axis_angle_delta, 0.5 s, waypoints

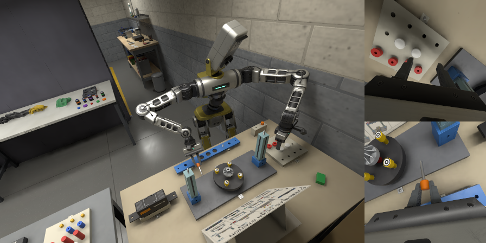R 387 -285 841, 54 8 -84, 0 -100 -9, 20. L 454 220 864, 0 0 -100, 50 -86 0, 60. Base. Camera 1018 -411 1685, -78 10 -61, 25 95 -16

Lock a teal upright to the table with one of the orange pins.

right position: 3.4 -9.9 -1.8; rotation: -0.86 -0.40 0.33 37.1; gripper: 0.9
left position: 0.0 0.0 0.0
base: 0.0 0.0 0.0
